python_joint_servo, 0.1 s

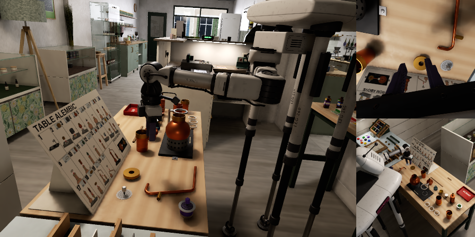R joints -61 90 88 95 89 92 144, 763 126 159, 0 -1 -100, -3 100 -1, 36. Torso joints 663. Base. Camera 922 867 511, -31 -88 -35, -95 31 6
arm.servo_j([-1.067, 1.577, 1.530, 1.658, 1.554, 1.608, 2.518])
arm.gripper.move(0.036)
torso.move(0.663)
base.move(0.000, 0.000, 0.000)

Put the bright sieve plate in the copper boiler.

arm.servo_j([-1.013, 1.558, 1.558, 1.452, 1.587, 1.575, 2.565])
